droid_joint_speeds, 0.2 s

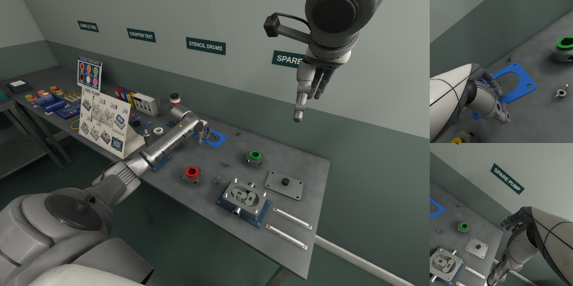R joints 113 36 -71 93 -100 91 -99, 558 74 509, 0 0 -100, 100 0 0, 104, tips 9 -10 133, 25 112 135, 7 113 135, -11 113 131. L joints 25 42 -11 85 41 -65 14, 707 465 109, 1 -7 -100, -100 0 -1, 5, tips 17 -37 123, 19 -67 124, 7 -49 68, -11 -46 61. Torso joints 854. Base. Head 31 41. Camera 128 47 720, 64 39 -66, 52 -85 0

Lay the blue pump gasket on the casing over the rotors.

[0.00, 0.00, 0.00, 0.00, 0.00, 0.00, 0.00, 0.00, 0.000, 0.000, 0.000, 0.000, 0.000, 0.000, 0.000, 0.000, 0.000, 0.000, 0.000, 0.000, 0.15, 0.20, 0.11, 0.33, 0.15, -0.44, 0.16, 1.00, 0.000, 0.000, 0.000, 0.000, 0.000, 0.000, 0.000, 0.000, 0.000, 0.000, 0.000, 0.000, 0.000, 0.000, 0.000, 0.00, 0.00, 0.00]
